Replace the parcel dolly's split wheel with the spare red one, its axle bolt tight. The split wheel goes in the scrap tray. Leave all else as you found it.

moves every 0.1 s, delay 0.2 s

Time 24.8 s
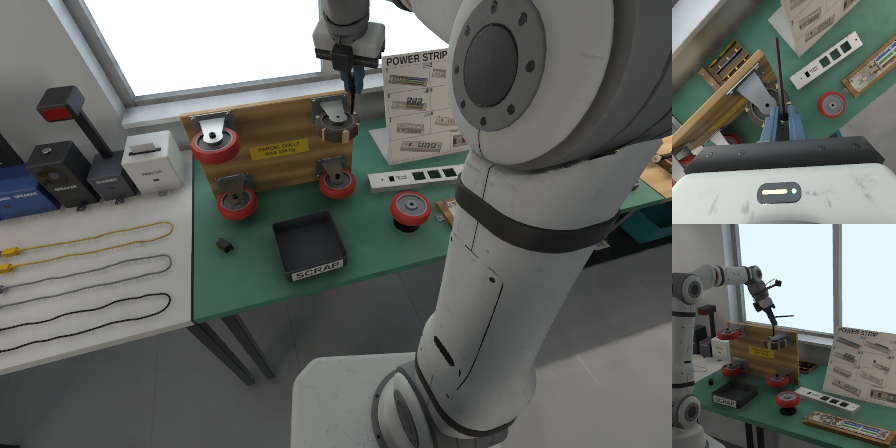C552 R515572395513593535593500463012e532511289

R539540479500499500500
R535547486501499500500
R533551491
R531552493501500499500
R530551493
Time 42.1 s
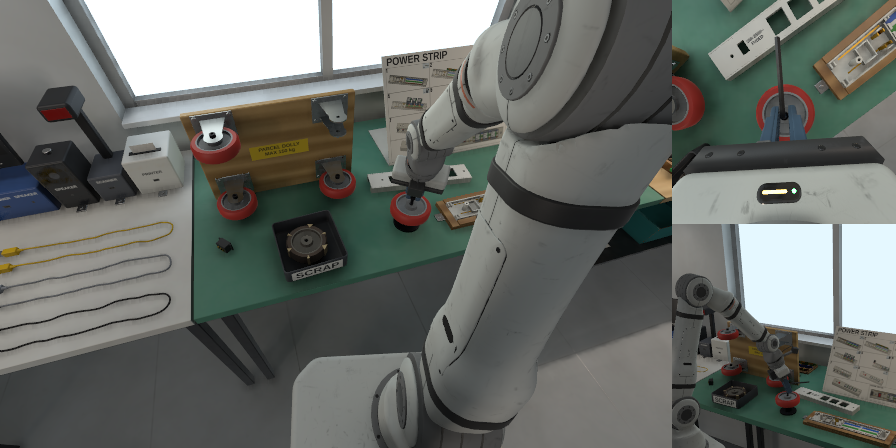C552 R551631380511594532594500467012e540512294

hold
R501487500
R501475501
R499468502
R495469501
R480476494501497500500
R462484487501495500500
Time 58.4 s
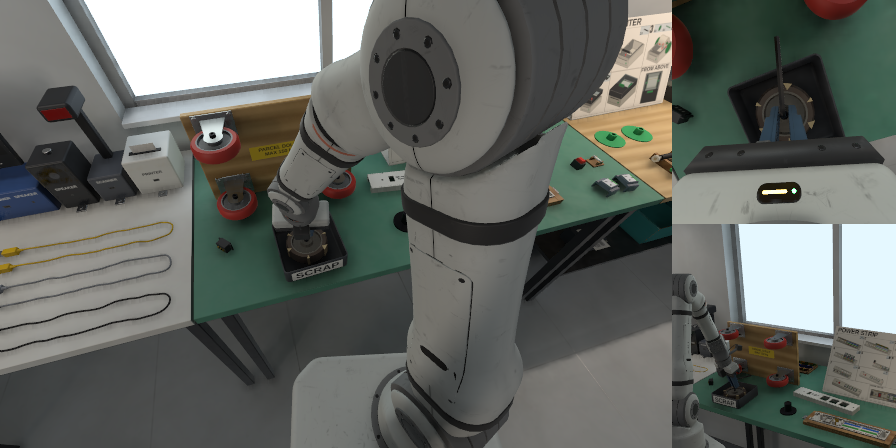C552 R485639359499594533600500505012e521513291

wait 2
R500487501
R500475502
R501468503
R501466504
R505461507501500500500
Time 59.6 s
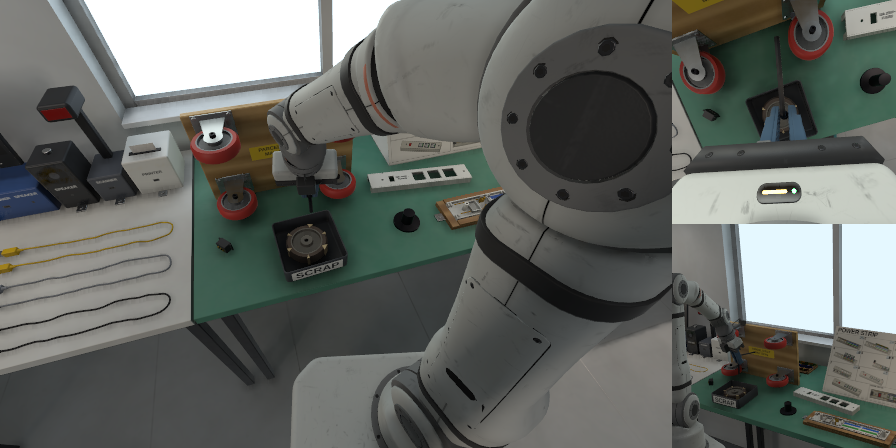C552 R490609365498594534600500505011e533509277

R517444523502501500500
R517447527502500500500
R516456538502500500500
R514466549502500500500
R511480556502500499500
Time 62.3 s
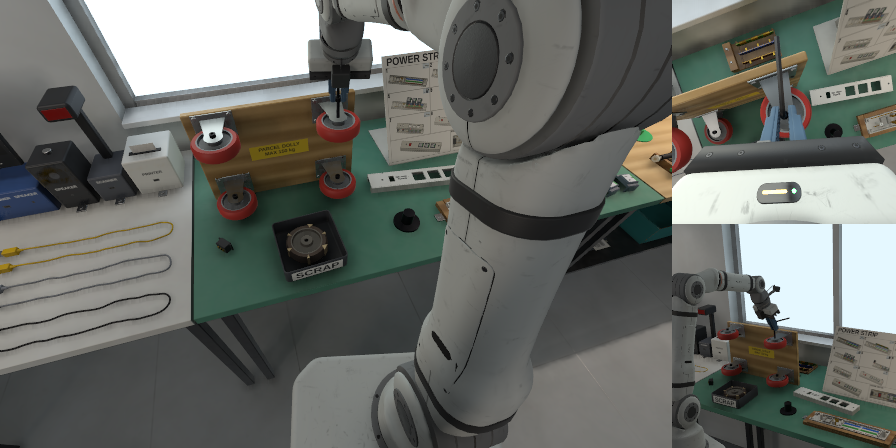C552 R504581404498591542600501504011e531512292

R500506500
R500506500
R500505500
R500505500
R500505499
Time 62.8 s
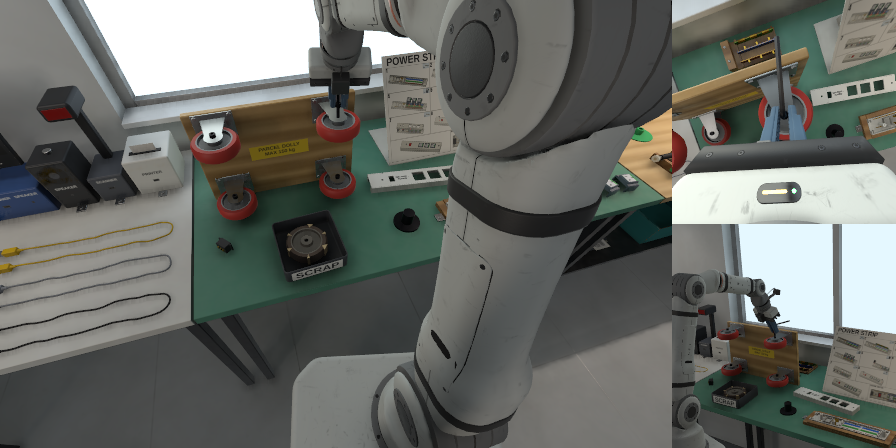C552 R504584404498591542600501504011e531512292

R500505499
R500505500
R500505500
R500504500
hold
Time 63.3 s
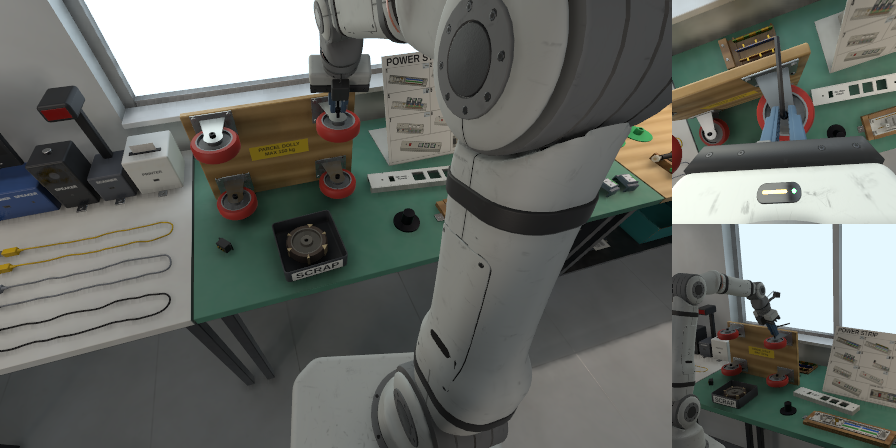C552 R504587404498591542600501504011e531512293

hold
hold
R501500500500500500517
hold
R500500500
hold
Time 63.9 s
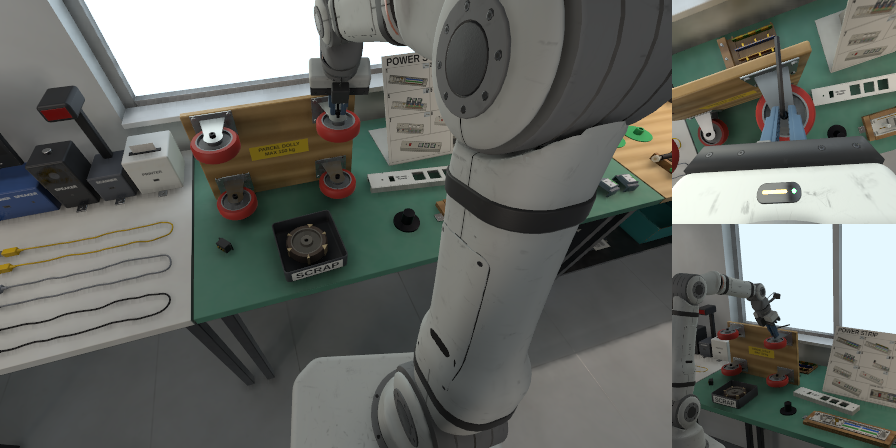C552 R504588404498591542600501504013e531512293

hold
hold
R500493499
R500480497
R499471498499500500500
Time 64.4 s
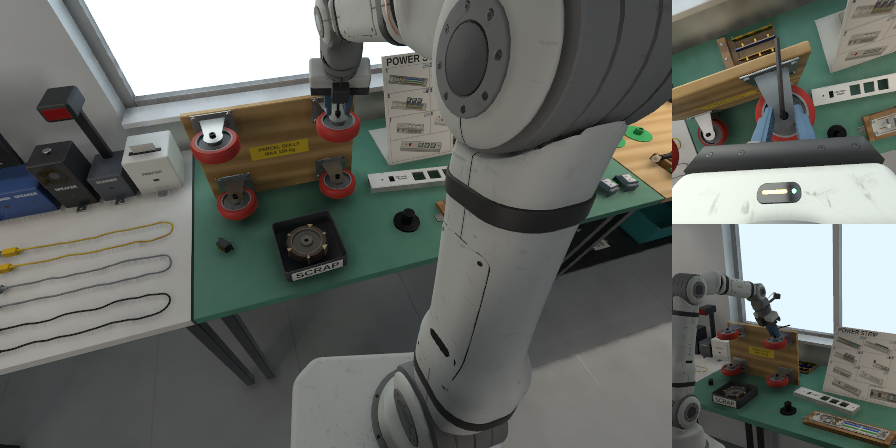C552 R504588404498591542600501504028e531512293

R497471503496500500500
R493479511489500499472
R489488519479501498500
R486499522475501499500
R487509522475499499500
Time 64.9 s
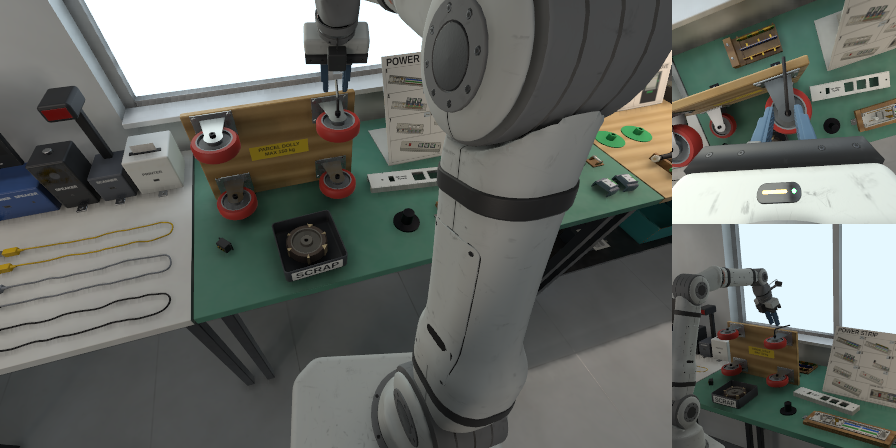C552 R502575407499595531600500504028e530513297

R491516515482499499500
R495524508492499500500
R498521501498500500500
hold
R500503500
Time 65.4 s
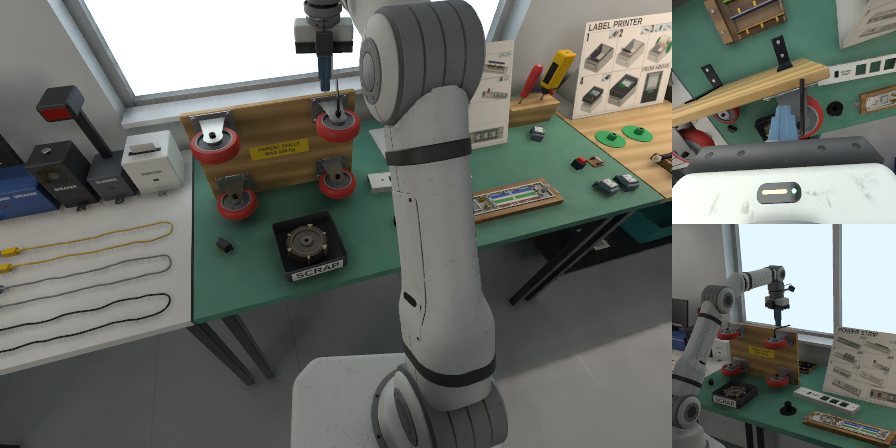C552 R497582414500600500600500505000e522529325

hold
hold
hold
hold
R506500505
R515500509
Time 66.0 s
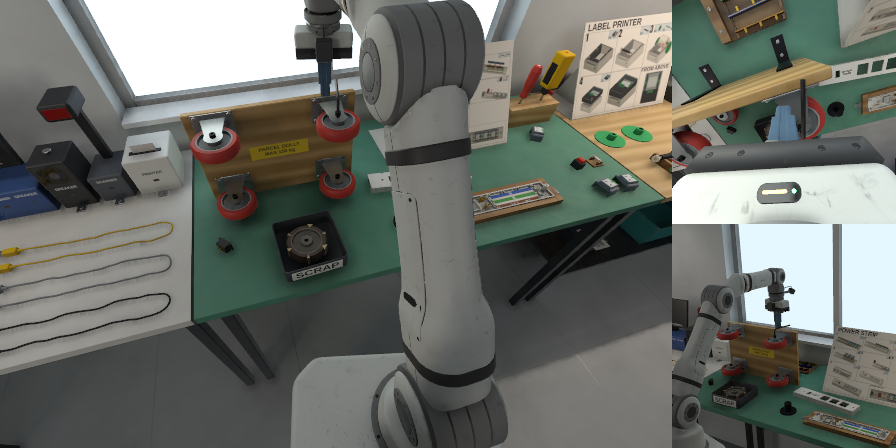C552 R497584414500600500600500504000e522529325

R528501509
R538499502
R547499482
R546499459
R519498434
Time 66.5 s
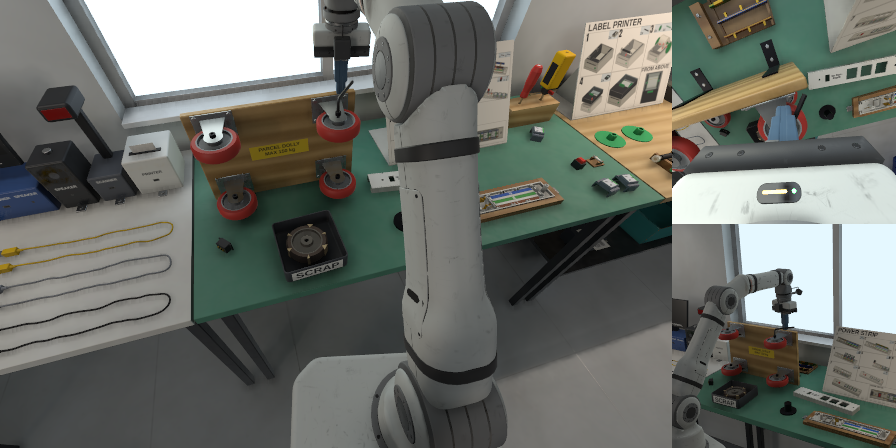C552 R508584417500600500600500504000e527529326

R482499423
R442500447
R419500486
R429502533
R453501565
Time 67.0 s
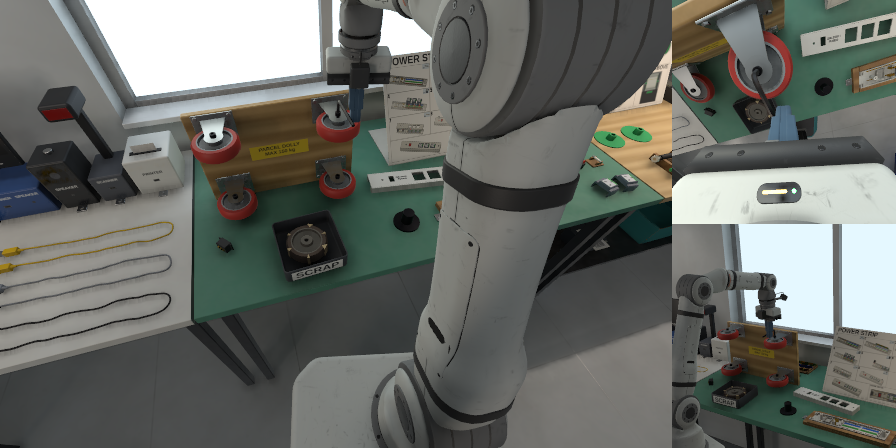C552 R509583389500600501600500504000e531514300

R498501575
R542502570
R573500534
R583500488
R556497444
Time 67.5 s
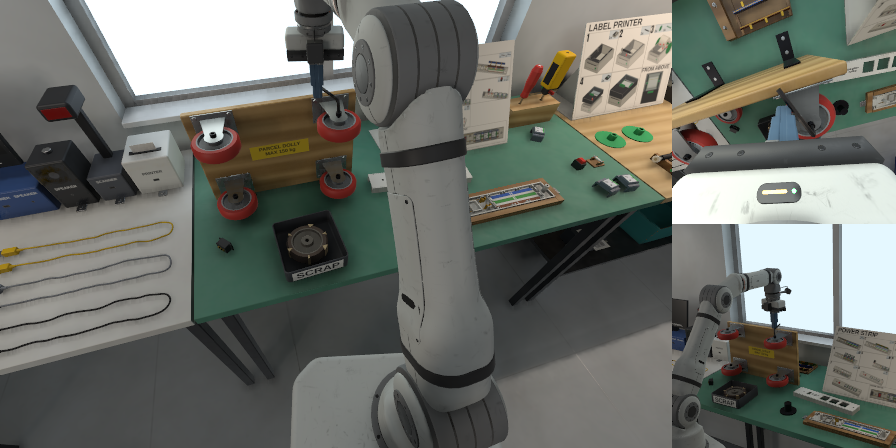C552 R497584416501600500600499504000e522530327

R516497419
R469500427
R430500454
R420501501
R431501546
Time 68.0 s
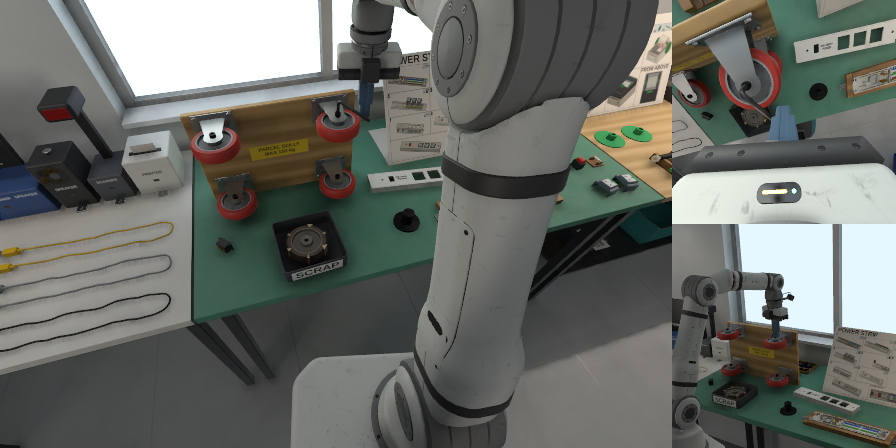C552 R515584392500600501600500504000e532514301

R468502573
R514503581
R556501557
R582501514
R572498468
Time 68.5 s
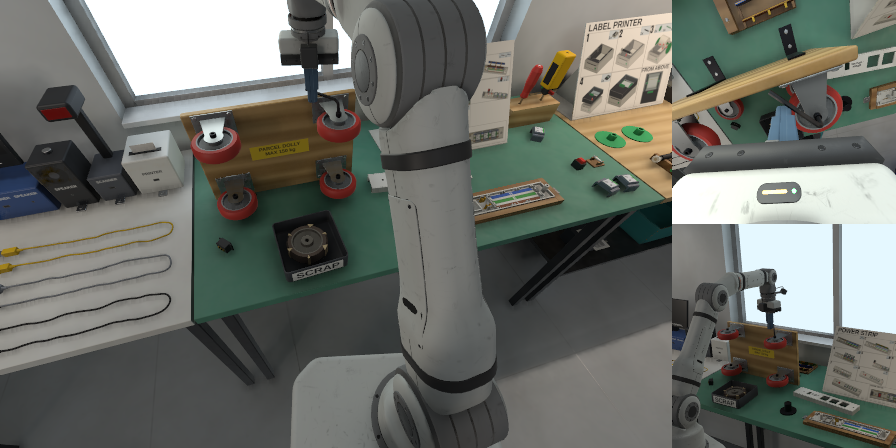C552 R493584413501600500600499504000e521529324

R539497434
R500499424
R456500436
R426500466
R419501515
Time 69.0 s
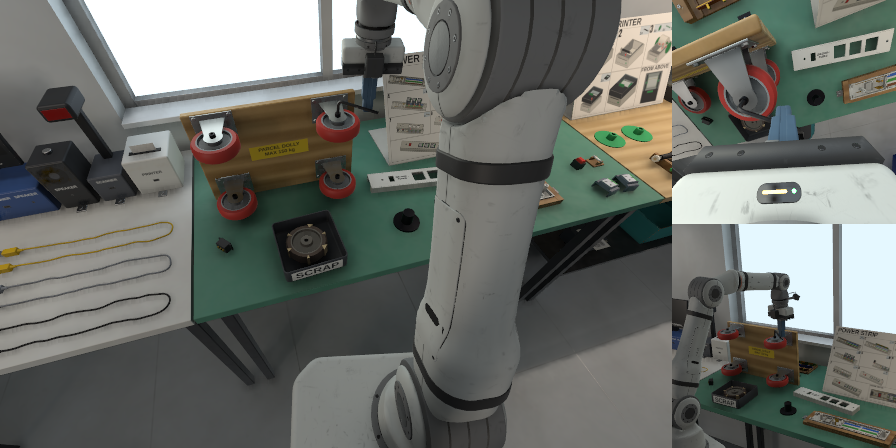C552 R519584396500600501600500504000e533516305

R438501556
R482503579
R526502576
R566501544
R581501504
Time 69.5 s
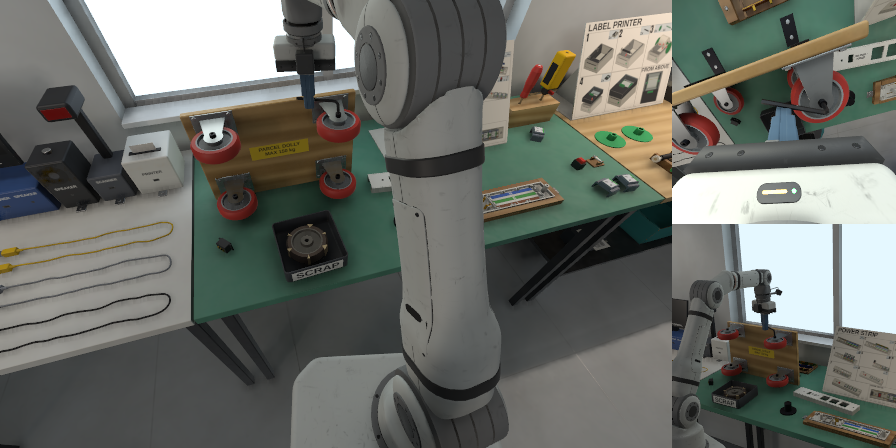C552 R490584407501600500600499504000e521525319

R563497460
R535498433
R491499426
R450500432
R422501472
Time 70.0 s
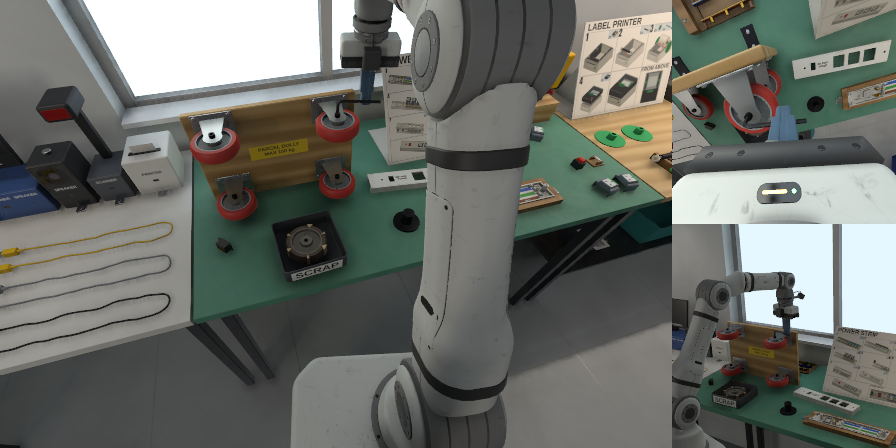C552 R521585403500600500600500504000e533519311

R414500522
R440502560
R479503575
R514501564
R531502544
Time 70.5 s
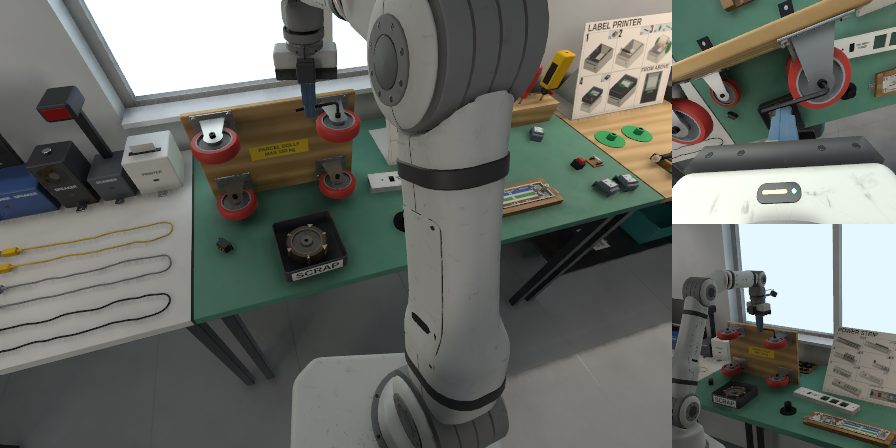C552 R489584398501600500600499504000e522521311

R530500523
R522499511
R513500506
hold
hold
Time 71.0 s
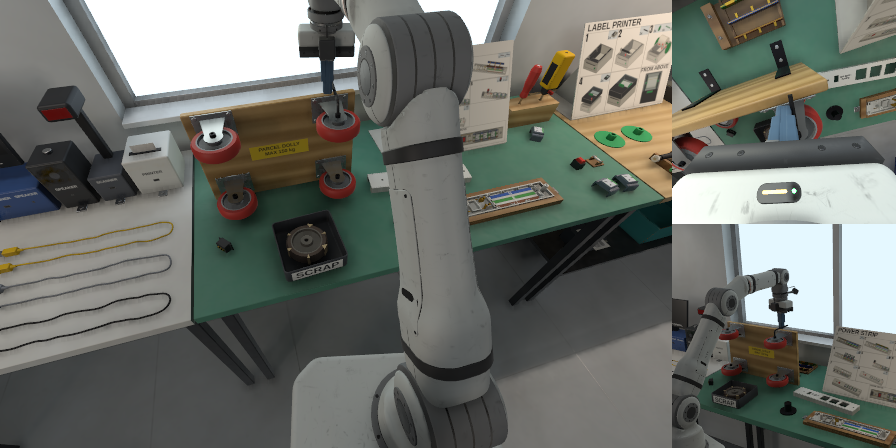C552 R499584419500600500600500504000e523532330

hold
R503501503
R505501503
R507501503
R508501503
R509501503
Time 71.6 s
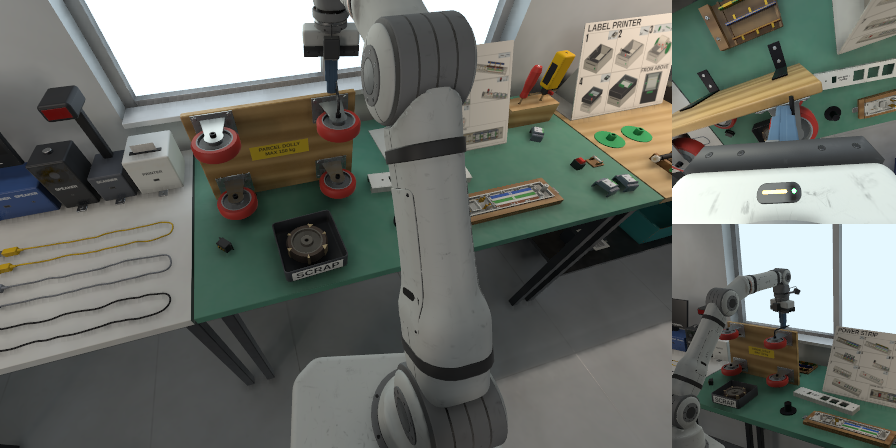C552 R501584419500600500600500504000e523532330

R509501503
R509501503
R510501503
R511500503
R512500503
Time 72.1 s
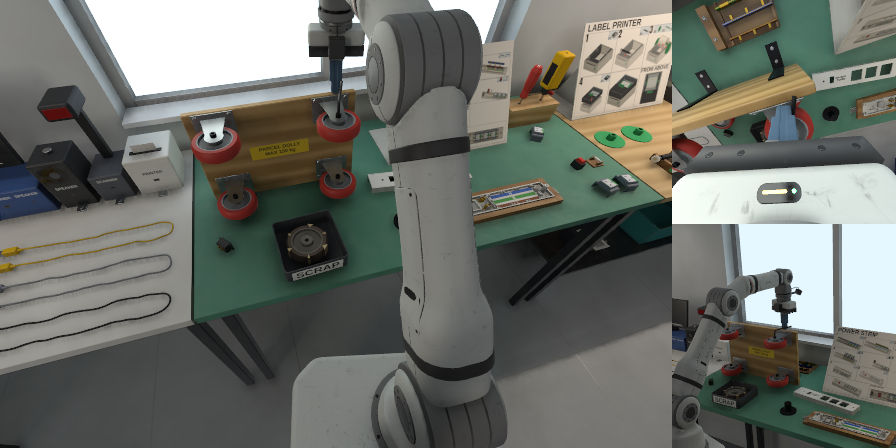C552 R503585419499600500600501504000e525532330

R514500503
R502500501500500500500
hold
hold
hold
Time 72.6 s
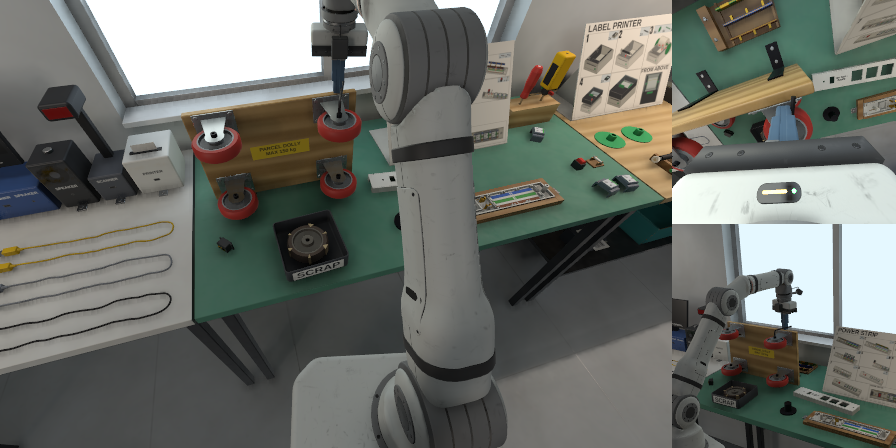C552 R504584419498600500600502504000e525531329

hold
hold
R495499500
R488495500
R491484498499499502500
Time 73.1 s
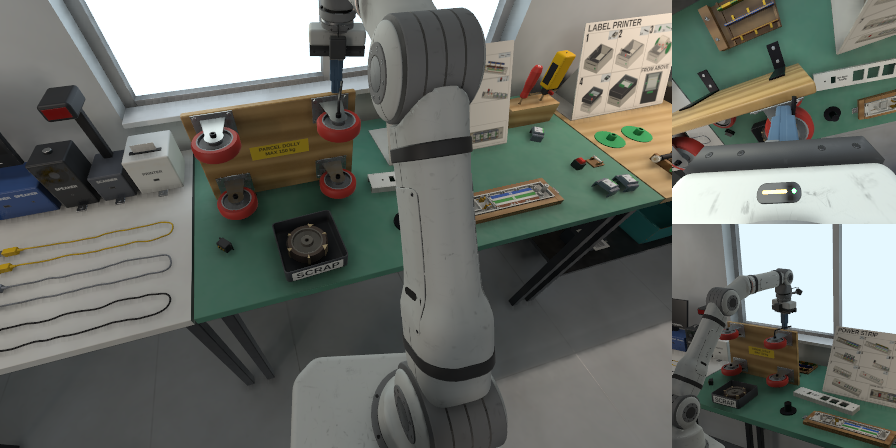C552 R503584419498600500600502504000e525531329

R499477495498498506524
R510483490495497518500
R513495485492495530500
R514500485492495536500
R513499486494497538500
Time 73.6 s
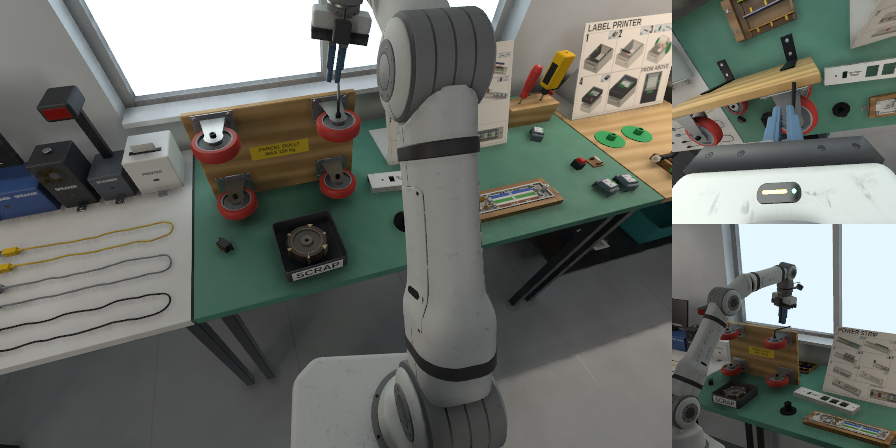C552 R502577416480598494598521507011e527531329

R511497487496500539500
R512496489498503539500
R511497490500506538500
R510499492501510537500
R505504495501512536500
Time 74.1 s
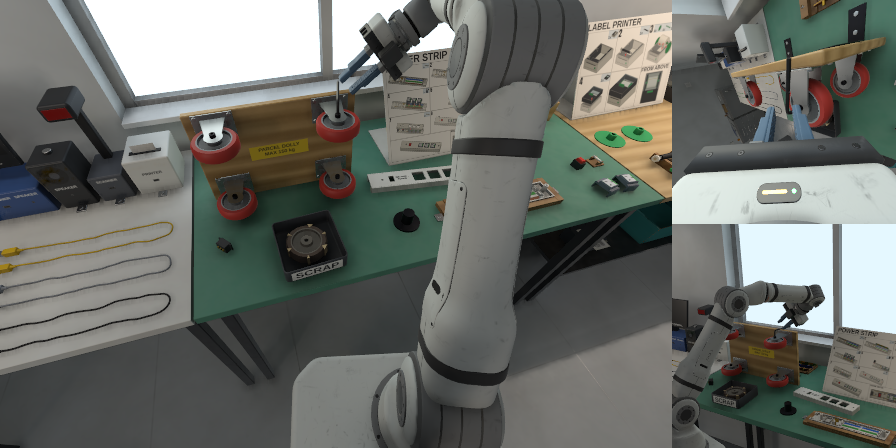C552 R509576409421560488560580505024e544528326

R499510499500513533500
R496513502500512526500
R495510502500509518500
R496505501500505509500
R498502501
